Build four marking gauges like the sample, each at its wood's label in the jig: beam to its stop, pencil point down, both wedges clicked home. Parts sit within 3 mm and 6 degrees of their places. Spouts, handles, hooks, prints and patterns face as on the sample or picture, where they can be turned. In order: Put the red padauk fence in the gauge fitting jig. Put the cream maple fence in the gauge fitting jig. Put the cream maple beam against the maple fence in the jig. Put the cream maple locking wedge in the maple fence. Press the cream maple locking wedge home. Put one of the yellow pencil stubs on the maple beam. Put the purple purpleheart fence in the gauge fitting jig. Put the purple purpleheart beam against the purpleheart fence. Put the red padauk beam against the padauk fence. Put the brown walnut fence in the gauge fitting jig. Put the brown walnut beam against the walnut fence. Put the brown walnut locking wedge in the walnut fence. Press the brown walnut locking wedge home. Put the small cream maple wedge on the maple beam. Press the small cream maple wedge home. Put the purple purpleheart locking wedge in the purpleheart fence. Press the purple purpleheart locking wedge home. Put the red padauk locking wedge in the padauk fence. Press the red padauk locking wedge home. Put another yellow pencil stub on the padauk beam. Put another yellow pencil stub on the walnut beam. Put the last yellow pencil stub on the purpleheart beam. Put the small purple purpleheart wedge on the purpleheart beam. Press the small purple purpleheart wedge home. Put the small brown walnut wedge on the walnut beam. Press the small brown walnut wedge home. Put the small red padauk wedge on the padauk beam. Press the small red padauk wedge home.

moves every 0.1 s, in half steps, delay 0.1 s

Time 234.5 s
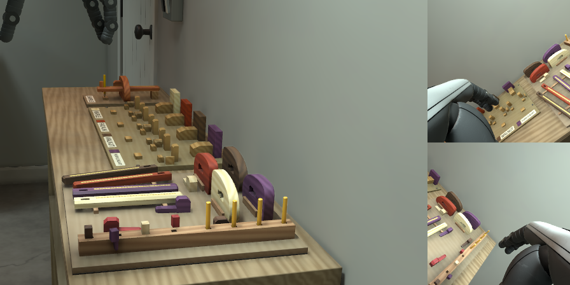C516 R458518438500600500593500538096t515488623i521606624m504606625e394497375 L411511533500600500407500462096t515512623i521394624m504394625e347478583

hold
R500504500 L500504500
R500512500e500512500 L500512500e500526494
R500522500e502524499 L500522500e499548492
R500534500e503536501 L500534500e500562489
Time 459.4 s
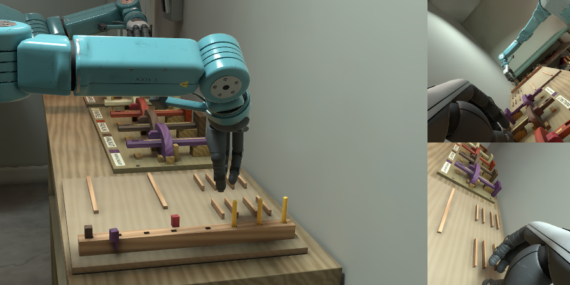C516 R514576469501600504528496596020t515529624i523564625m506564625e441526431 L457559648520585451469553579005t516463625i521444625m504443625e380548670

R519504462
R509502481
R502500495498502501500
hold
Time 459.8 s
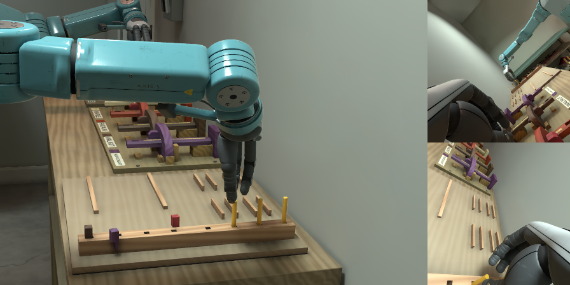C516 R516576464501600504530496595020t515529624i523564625m506564625e442526432 L457559648520585451469553579005t516463625i521444625m504443625e380548669

hold
hold
R500506500
R502514499499500498500
R502526499
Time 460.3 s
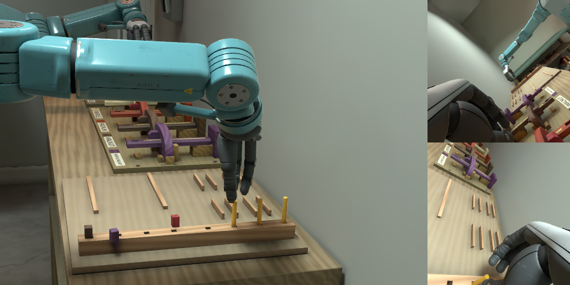C516 R516577464501600503530497595020t515529624i523564625m506564625e442527432 L457559648520585451469553579005t516463625i521444625m504443625e380548669

R500534500
R498530501
R500520500
hold
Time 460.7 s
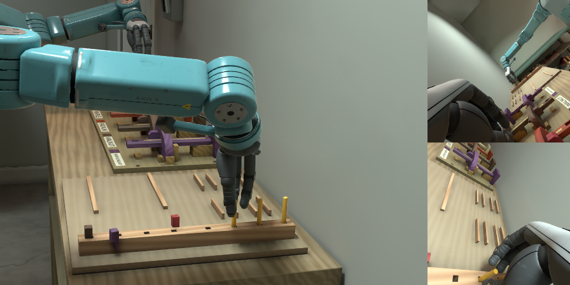C516 R516583464501600503530497595020t515529624i523564625m506564625e442528432 L457559648520585451469553579005t516463625i521444625m504443625e380548669

hold
hold
Rt500505500i500497500m500495500
hold
Rt500505500i500496500m500495500
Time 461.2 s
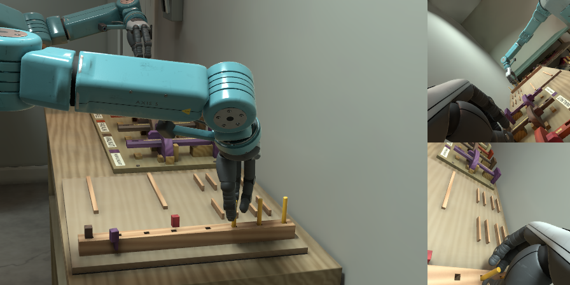C516 R517583464501600503530497595016t516531624i523563625m506562626e442529433 L457559648520585451469553579005t516463625i521444625m504443625e380548669

Rt500504500i500496500m500494500
R500502500t500504500i500496500m500495500
Rt499504500i500496500m500494499
Rt499504500i500496500m500494499
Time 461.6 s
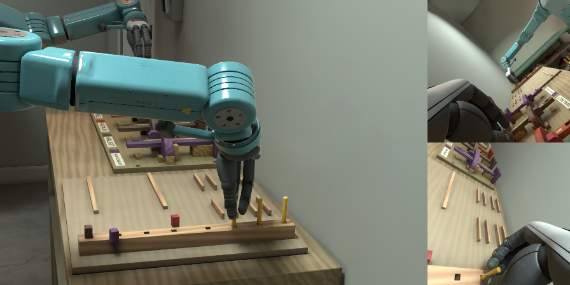C516 R517583464501600503530497595005t516536624i523558625m506555626e442529433 L457559648520585451469553579005t516463625i521444625m504443625e380548669

Rt500504500i500496500m500496500
Rt500505500i500496500
Rt500501500i500499500
R500496500i500500499m500500499
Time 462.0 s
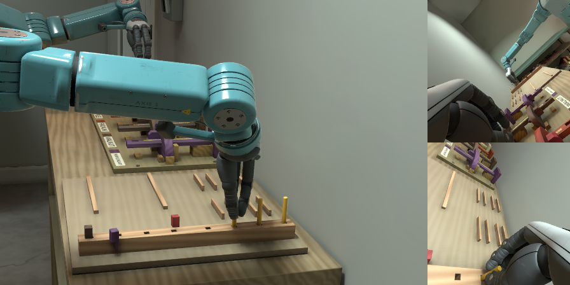C516 R517583464501600503530497595000t515540625i524555626m506551626e442529433 L457559648520585451469553579005t516463625i521444625m504443625e380548669

R500488500t500500499
R500474500
R500462500t500503499i500498500m500499500
R500462500
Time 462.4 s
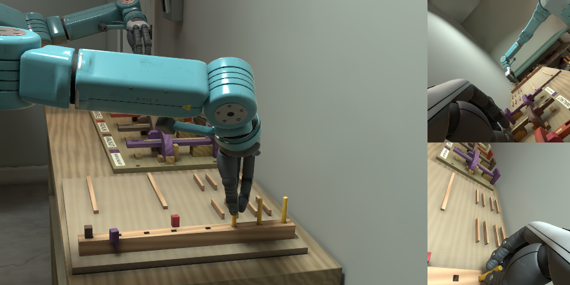C516 R517580464501600503530497595000t515539624i524555625m506551625e442527432 L457559648520585451469553579005t516463625i521444625m504443625e380548669

R500470500
R500482500t501502500m500499500
R500492500
hold
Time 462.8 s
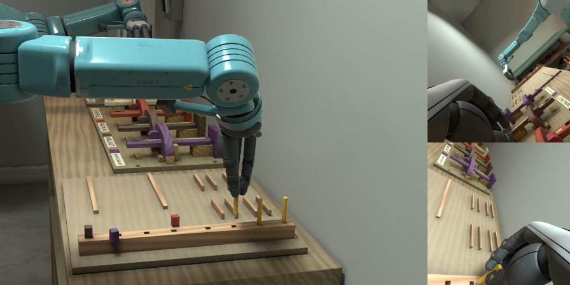C516 R517575464501600503530497595000t515540624i524554625m506550625e442526432 L457559648520585451469553579005t516463625i521444625m504443625e380548669

hold
R496492510 L496500510
R490484522500496500500 L489500526
R482470540500494500500 L480500550
